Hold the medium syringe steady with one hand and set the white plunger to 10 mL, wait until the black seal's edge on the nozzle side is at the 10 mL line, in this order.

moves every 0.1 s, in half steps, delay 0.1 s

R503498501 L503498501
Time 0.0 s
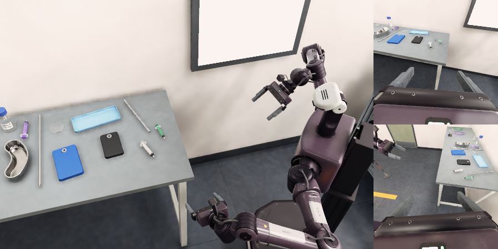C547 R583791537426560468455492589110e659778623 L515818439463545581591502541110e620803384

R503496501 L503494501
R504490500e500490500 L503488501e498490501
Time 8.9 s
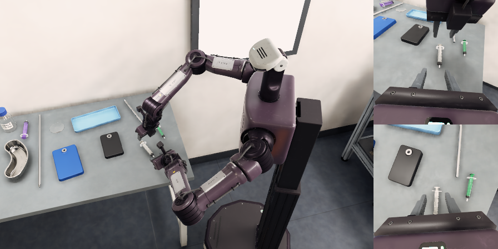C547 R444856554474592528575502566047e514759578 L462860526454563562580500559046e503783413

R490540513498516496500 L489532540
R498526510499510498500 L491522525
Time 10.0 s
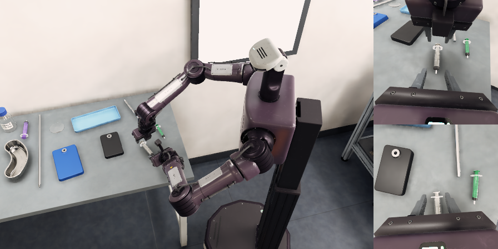C547 R443863556478593529580500559047e513765573 L460865532454564562580500560046e501787420

R504496500 L504496500
hold
hold
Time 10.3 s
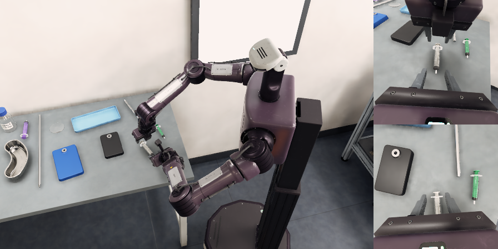C547 R443863556478593529580500559047e513765573 L460865532454564562580500560046e501787420

hold
R501514508 L496510510
R499532513 L489524524499500498500
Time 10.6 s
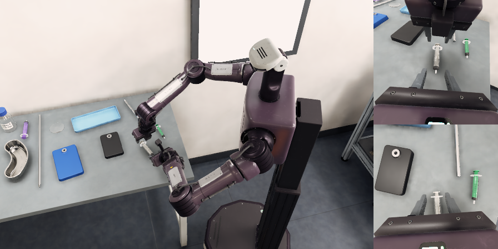C547 R443863556478593529580501559047e513765573 L460865532454564562580500560046e501787421

R497542514499500498500 L485530530
R495540513 L483526527498500501460
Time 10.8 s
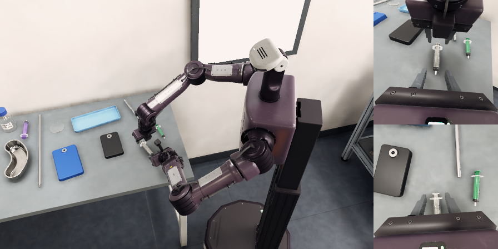C547 R442868558478593529581500559047e513768571 L458868535455564562580500560046e500789426

R496528510 L487518521498500501460
R501516506 L494512511500500500460
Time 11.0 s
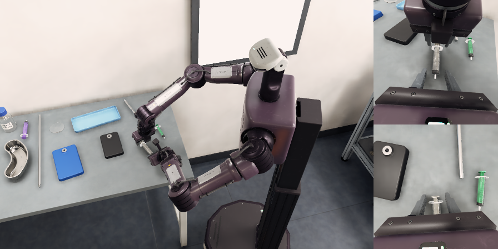C547 R441872559479593529581500559047e513771570 L456871538454565561580500559046e500791429

R503506503 L498504505500500500460
R503500501 L503500501500500500472
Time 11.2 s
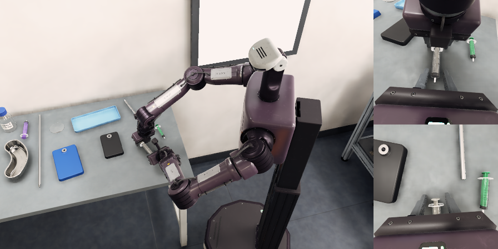C547 R441874560479593529581500559047e513772570 L456873539455565561580500560022e500791430

hold
R503498501502500499460 L502500499
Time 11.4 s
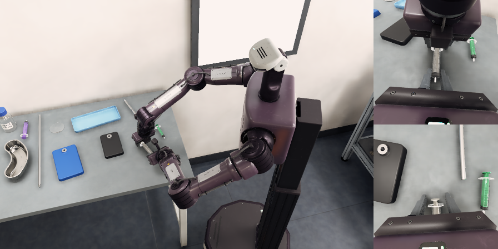C547 R441874560479593529581500559047e513772569 L456873539455565561580500560021e500791430

R504498500502500499460
R504498500500500500460
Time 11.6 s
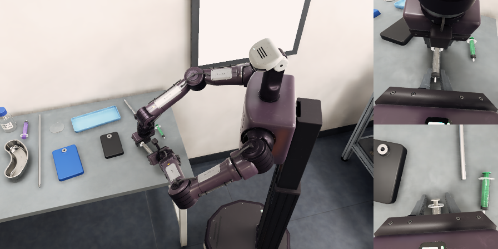C547 R441874560479593529580499559047e513772569 L455873539455565561580500560020e500791430

hold
R503498501500500500461
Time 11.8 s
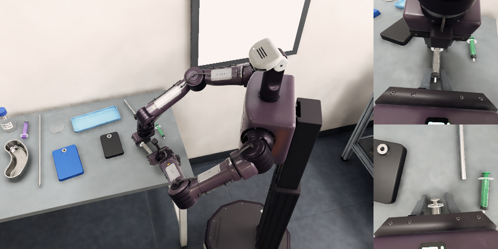C547 R441874560479593529581499559031e513772569 L455873539455565561580500560020e500791430

hold
hold
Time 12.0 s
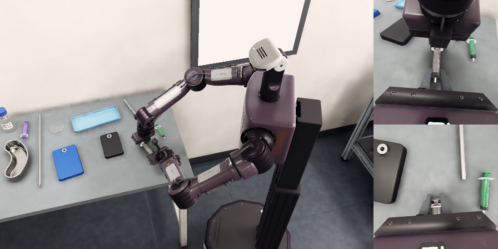C547 R441874560479593529580499559021e513772569 L456873539455565562580500559020e500791430

R504498500
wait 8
R501498506
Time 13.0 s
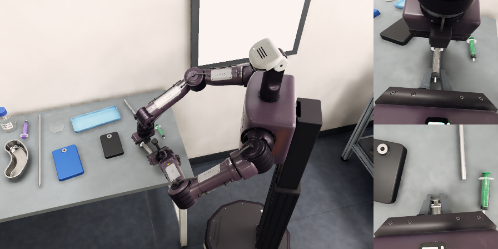C547 R441874560479593529580499559021e513772569 L456873539455565562580500559020e500791430

R497498512
R491498519501500502500
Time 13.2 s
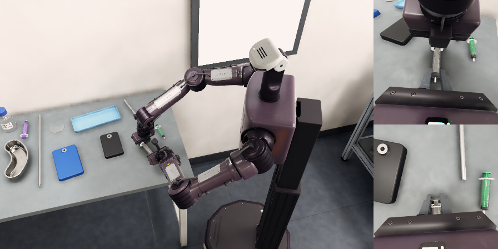C547 R440874560480594529580499560021e513772568 L455873540455564562580500559020e500791430

R489498524
R488498527
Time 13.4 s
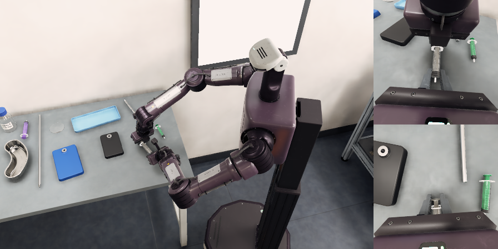C547 R439874562479594529580500560021e513772568 L455873540454564562580500559020e500791430

R488498527
R489498524
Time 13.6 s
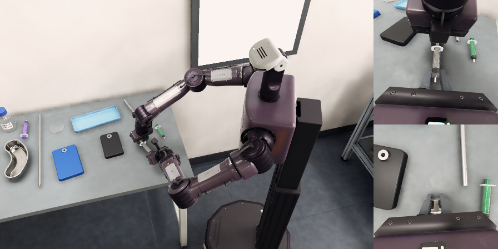C547 R437874564479594528580500560021e513773568 L455873540454564562580500560020e500791430

R490498522
R494498518
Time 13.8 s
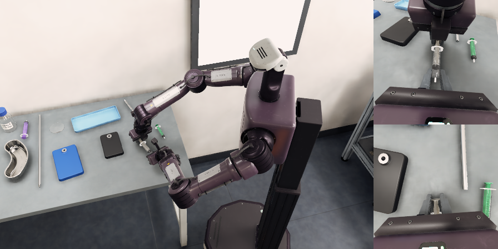C547 R436874565479594528580500560021e513774567 L455873540454564562580500560020e500791430

R496498517
hold
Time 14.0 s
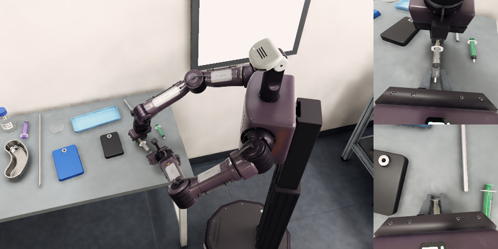C547 R436874566479594528580500560021e513774566 L455873540454564562580500560020e500791430

hold
hold
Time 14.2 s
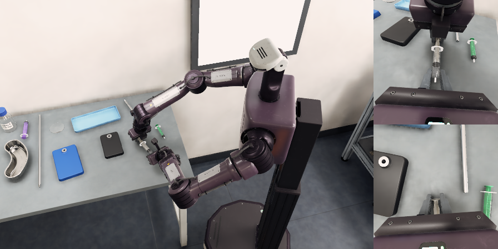C547 R436874566479594529580500560021e513774566 L455873540454564562580500560020e500791430

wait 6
R500498511
hold
hold
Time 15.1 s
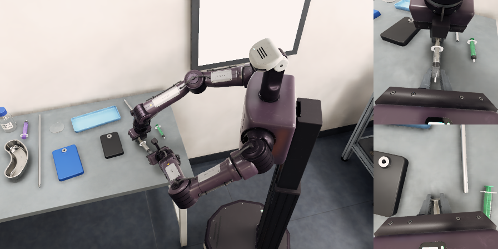C547 R435874566479594529580500560021e513774566 L455873540454564562580500560020e500791430

hold
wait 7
R503498507501500502526
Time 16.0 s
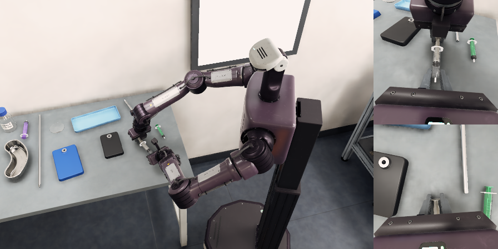C547 R435874566479594529580500560021e513774566 L455873540454564562580500560020e500791430

R505498507 L506500498500500500526
hold
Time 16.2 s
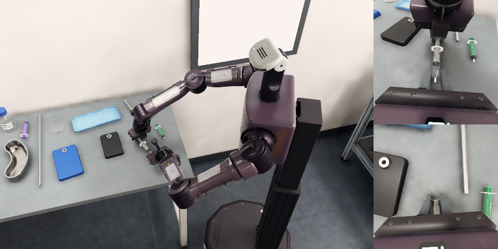C547 R435874567479593529580500560026e513774567 L455873540454564562580500560020e500791430

hold
R504498500
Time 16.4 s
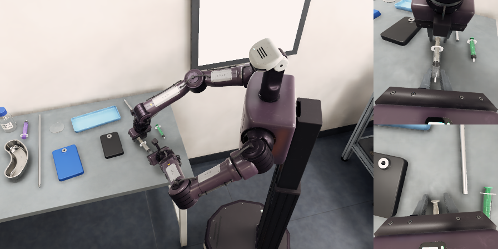C547 R435874567479593529580500560047e513774567 L456873539454564562580500560022e500791430

hold
hold
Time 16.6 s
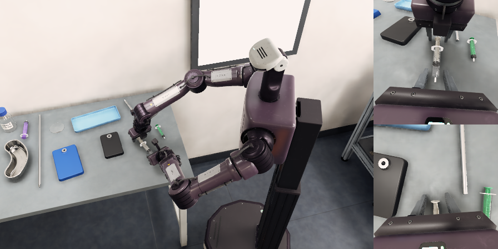C547 R435874567478593529580500560046e513774567 L456873539454564562580500560046e500791430

R506494499 L504496498
R508476494 L512484488
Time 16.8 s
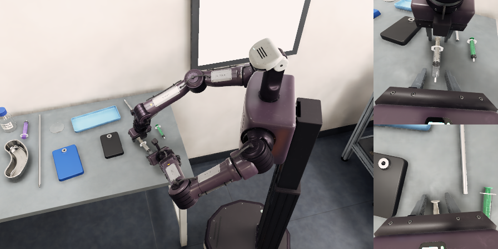C547 R436874567478593529580500560047e513773568 L456873539454564562580500560046e500791430

R512454488 L520468476
R517434484 L525450467
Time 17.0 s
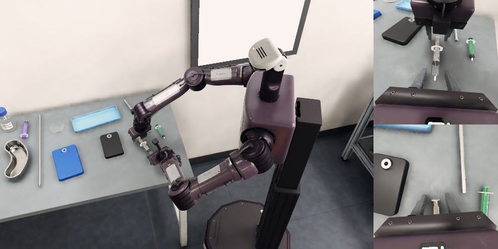C547 R436869566478593529580500560047e513770571 L458869537454564562580500560046e500789426

R519420483 L530438463
R517414484e498448512 L528430464e502460454
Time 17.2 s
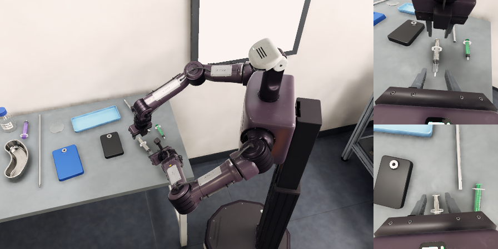C547 R438860564478593529580500560047e513764575 L461863533454564562580500560046e501786420

R514416487e498450505 L524430470e501474478
R511428491 L517440480e504470468
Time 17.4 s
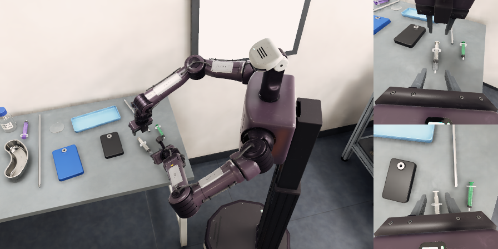C547 R439851562478593529580500560047e513757577 L463855529454564561580500560046e501782414

R508446494 L513454486
R506470498 L508472492
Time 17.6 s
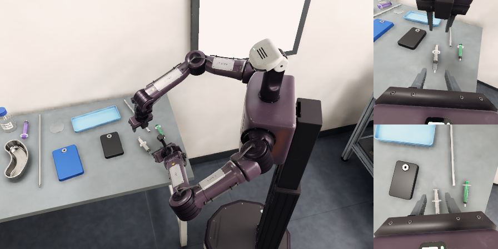C547 R440845561478593529580500560047e514754578 L464849527454564562580500560046e502779412

hold
hold
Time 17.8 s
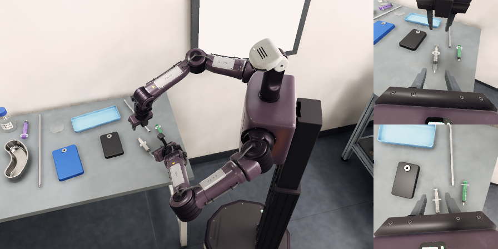C547 R440844561478593529580500560047e514753578 L465848527454564562580500560046e502778411

hold
hold
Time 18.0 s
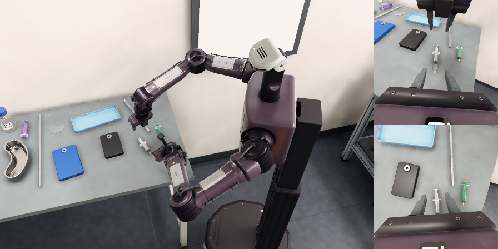C547 R440844561478593529580500560047e514753578 L465849527454564562580500560046e502778411

hold
hold
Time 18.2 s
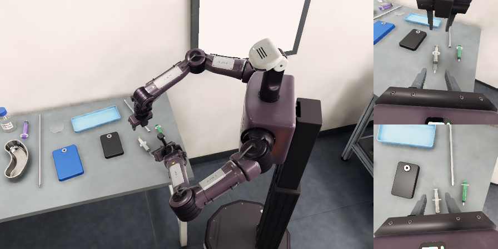C547 R440844561478593529580500560047e514753578 L465849527454564562580500560046e502778411

hold
R503498501
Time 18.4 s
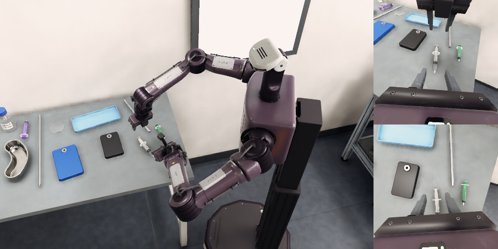C547 R440844561478593529580500560047e514753578 L465849527454564562580500560046e502778411

hold
hold
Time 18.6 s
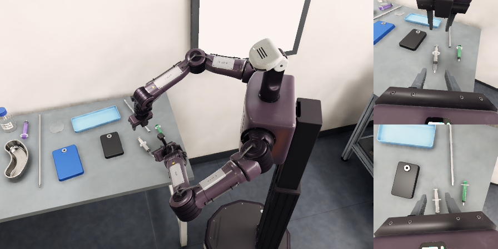C547 R440844561479593529580500560047e514753578 L465849527454564562580500560046e502778411

hold
hold
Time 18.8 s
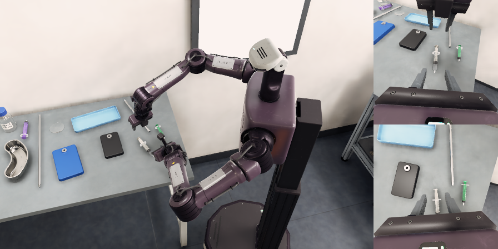C547 R440844561479593529580500560047e514753578 L465849527454564562580500560046e502778411

hold
hold
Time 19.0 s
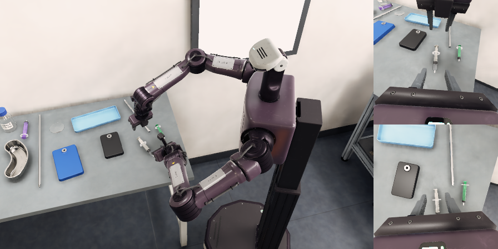C547 R440844561478593529580500560047e514753578 L465849527454564562580500560046e502778411

hold
hold
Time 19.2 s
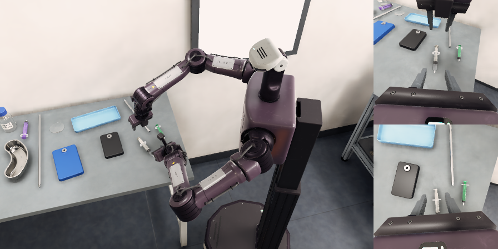C547 R440844561478593529580500560047e514753578 L465849527454564562580500560046e502778411

hold
hold
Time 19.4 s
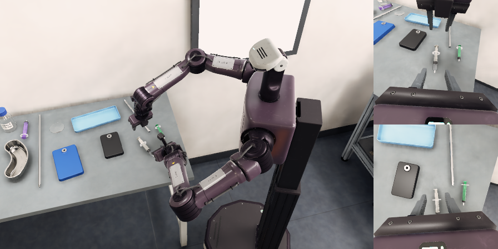C547 R440844561478593529580500560047e514753578 L465849527454564562580500560046e502778411

done
